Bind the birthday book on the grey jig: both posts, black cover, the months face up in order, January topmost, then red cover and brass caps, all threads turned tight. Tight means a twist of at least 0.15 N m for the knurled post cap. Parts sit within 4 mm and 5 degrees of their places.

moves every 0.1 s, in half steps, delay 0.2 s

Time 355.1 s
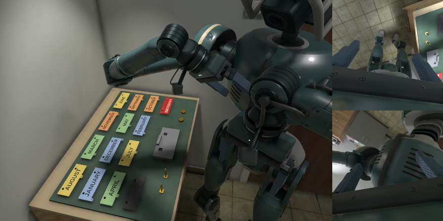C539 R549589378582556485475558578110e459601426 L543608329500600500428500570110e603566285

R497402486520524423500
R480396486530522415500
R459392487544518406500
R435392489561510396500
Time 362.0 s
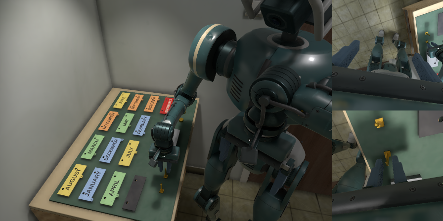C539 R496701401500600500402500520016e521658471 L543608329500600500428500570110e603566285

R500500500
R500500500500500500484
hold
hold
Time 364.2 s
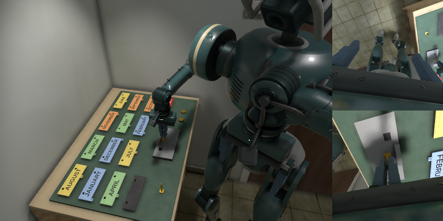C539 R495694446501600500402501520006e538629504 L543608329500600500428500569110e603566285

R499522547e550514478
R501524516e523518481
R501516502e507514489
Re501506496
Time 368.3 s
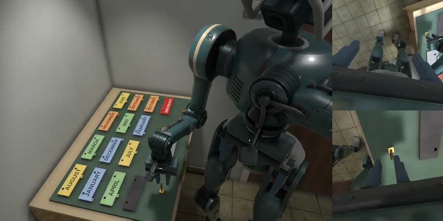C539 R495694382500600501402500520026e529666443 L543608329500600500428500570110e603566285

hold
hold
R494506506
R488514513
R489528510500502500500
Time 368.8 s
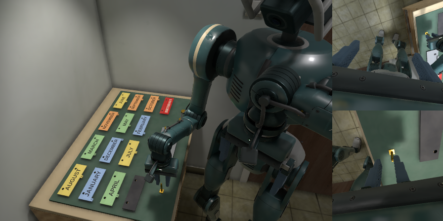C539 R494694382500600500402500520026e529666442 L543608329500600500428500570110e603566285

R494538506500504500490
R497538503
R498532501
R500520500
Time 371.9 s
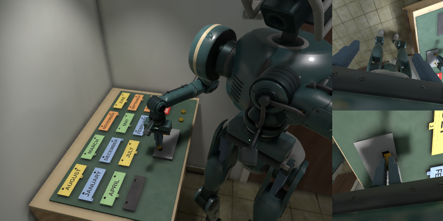C539 R490698435501600500402501521006e546650485 L543608329500600500428500569110e603566285

hold
R503502497
R506506494
R505508496500498500500
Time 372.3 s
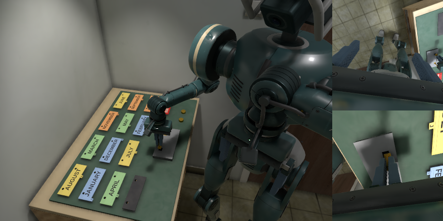C539 R490698435500600500402500521006e546650485 L543608329500600500428500570110e603566285

R502510499
R500510500
R500510500
hold
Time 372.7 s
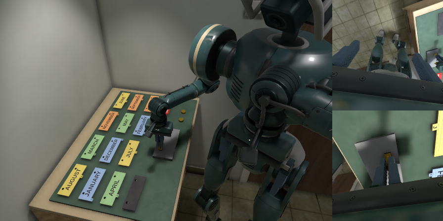C539 R490700435500600500402500520006e547650485 L543608329500600500428500570110e603566285

hold
hold
R500500500500500500517
R500498500
R499488498
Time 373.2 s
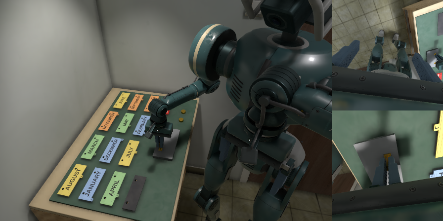C539 R490701435500600500402500520006e547650485 L543608329500600500428500570110e603566285

R499476496
R494460487e483510489
R484454472500500500540
R470476445499500498540
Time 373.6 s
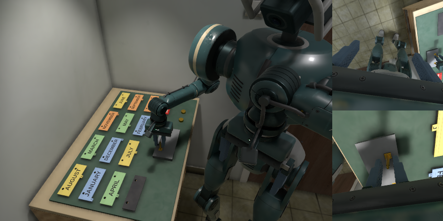C539 R490698434500600500402500520023e546650485 L543608329500600500428500570110e603566285

R460506421499498498535
R454524410
R456528409
R457528411e447528421
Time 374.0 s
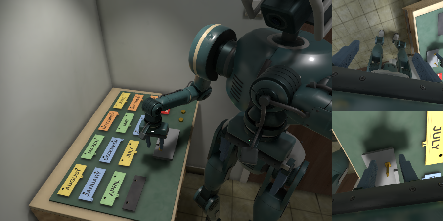C539 R485694424500600500402500520050e535657476 L543608329500600500428500570110e603566285

R457528411
R461526418
R465522430
R474516450
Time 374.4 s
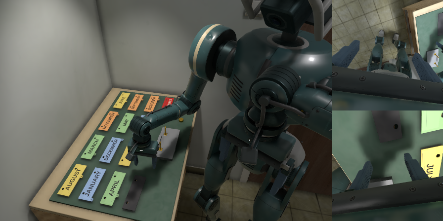C539 R475700405500600501402500520067e523663460 L543608329500600500428500570110e603566285

R486508471
R495504487
hold
hold
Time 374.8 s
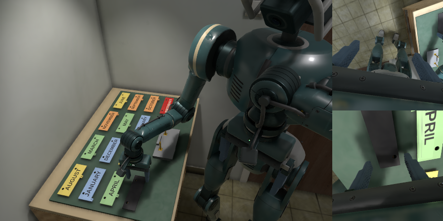C539 R469703394500600501402500521067e516664450 L543608329500600500428500570110e603566285

hold
hold
R501516502
R501530502500502500492
R503530501
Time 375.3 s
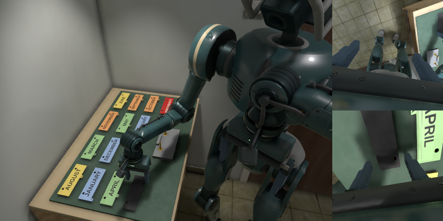C539 R469704393500600500402500521067e516664449 L543608329500600500428500570110e603566285

R500522500
R500512500
hold
hold
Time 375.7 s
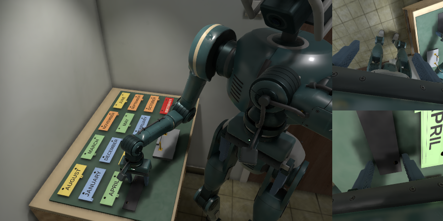C539 R469709393500600500402500521059e518664450 L543608329500600500428500570110e603566285

R500498500500500500487
R500500500
hold
hold
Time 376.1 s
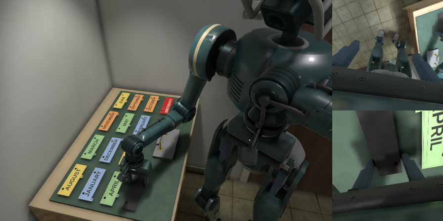C539 R469710393500600500402500521054e518664450 L543608329500600500428500570110e603566285

R500500500500500500493
hold
R500498500
R500488500
R501476504
R507458519
R516446541
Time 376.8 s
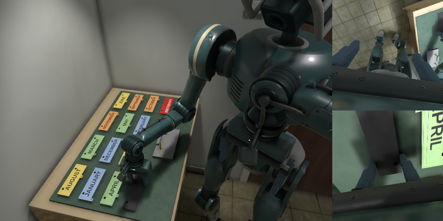C539 R469709393500600500402500521049e518664450 L543608329500600500428500570110e603566285

R529450566e528494552
R539458582e544490565
R544464591e549484574
R543466593e542470589
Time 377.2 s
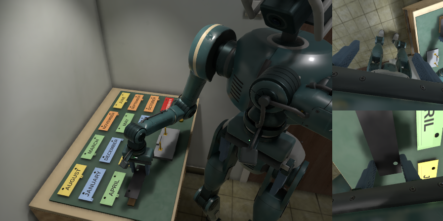C539 R473699401500600500402500521049e520663457 L543608329500600500428500570110e603566285

R542470596e531450608
R544474595e542442604
R545484594e568442586
R546494596e588440571
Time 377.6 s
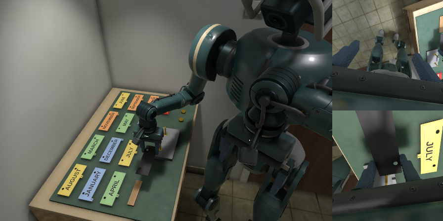C539 R482691421500600500402500521049e530656476 L543608329500600500428500570110e603566285

R545500599e598434561
R545502599503500501500
R542504591e596434528
R538510578e594458497
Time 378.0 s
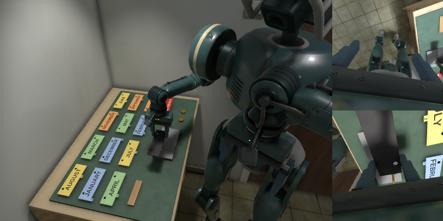C539 R492689441501600499402501520049e547643493 L543608329500600500428500570110e603566285

R525520548e567486481
R511524519e535506479
R503516503e512508487
hold
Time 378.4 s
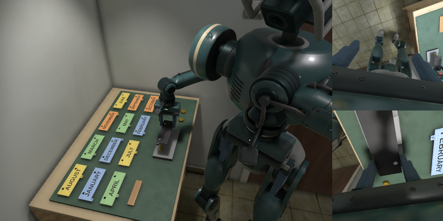C539 R500692457500600500402500520049e565633494 L543608329500600500428500569110e603566285

hold
hold
R497502497
R496506495
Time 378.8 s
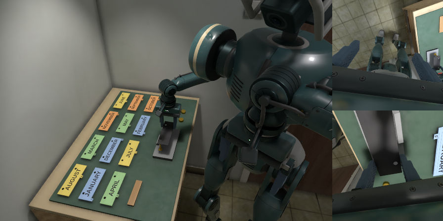C539 R500694457500600500402500520049e567634493 L543608329500600500428500570110e603566285

R497512497
R500516500
R502520499
R502524499
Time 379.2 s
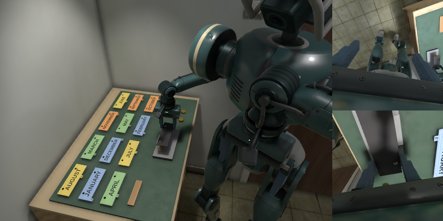C539 R499695457500600500402500520049e566635492 L543608329500600500428500570110e603566285

R500534500
R500542500
R500540500
R502532499
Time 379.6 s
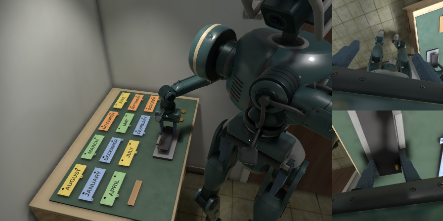C539 R500702457501600500402501520049e566636491 L543608329500600500428500570110e603566285

R502518499
hold
R500500500
hold
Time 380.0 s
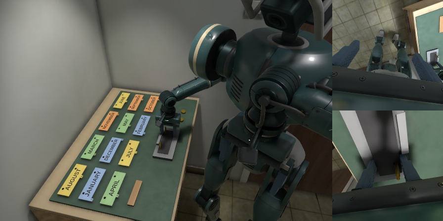C539 R500707457500600500402500520049e566638490 L543608329500600500428500570110e603566285

R500500500500500500517
hold
R500498500
R500488500
R500474500
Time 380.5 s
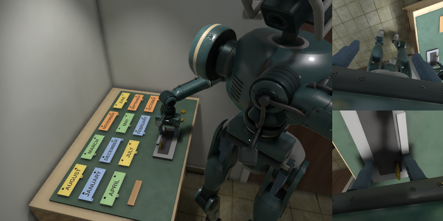C539 R500707457500600500402500520066e566638490 L543608329500600500428500570110e603566285

R498450501e503492508
R491432499
R461440492
R428460489
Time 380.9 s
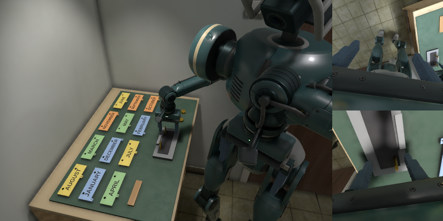C539 R499699457500600500402500520066e566637491 L543608329500600500428500569110e603566285

R406486486 L498500501
R398504487
R397516485
R399522484498500501500
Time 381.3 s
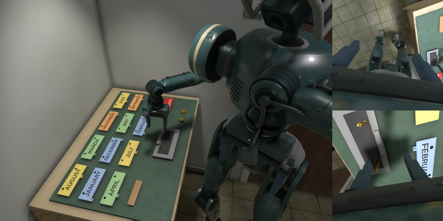C539 R484692454500600500402500520066e552641493 L543608329500600500428500570110e603566285

R399524484
R400524486e411518469
R400524486500498500500
R402524485
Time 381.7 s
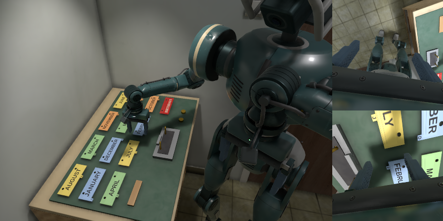C539 R462697451500600500402500520066e530647489 L543608329500600500428500570110e603566285

R409522487
R422520489
R444514492
R466508495
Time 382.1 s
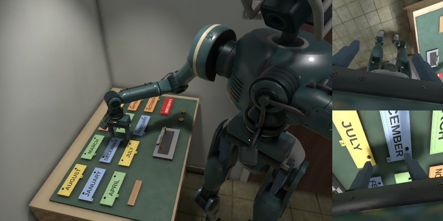C539 R441702449501600500402501520066e511649482 L543608329500600500428500570110e603566285

R484504497
hold
hold
hold
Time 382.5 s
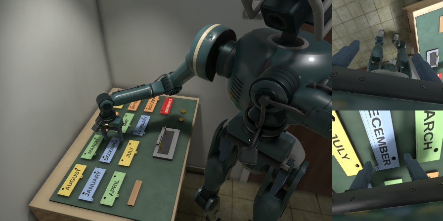C539 R435703448501600500402501520066e504648478 L543608329500600500428500570110e603566285

R503514497
R505528496500502500493
R506530498
R502522499
R500512500
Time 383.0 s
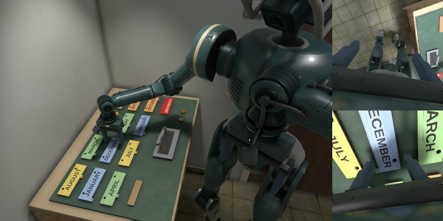C539 R435706447500600500402500520062e505649477 L543608329500600500428500570110e603566285

hold
hold
R502500499500500500486
hold
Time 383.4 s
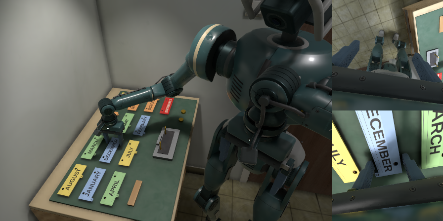C539 R435709447500600500402500521059e505649477 L543608329500600500428500570110e603566285

R500500500
R498500501500500500493
hold
R500500500
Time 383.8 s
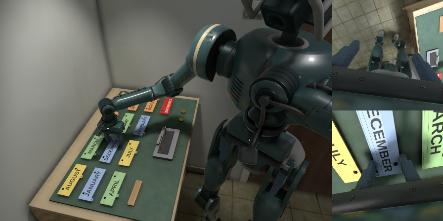C539 R435709447500600500402500521050e505650477 L543608329500600500428500570110e603566285

R500498500
R500488500
R504472501
R527458505
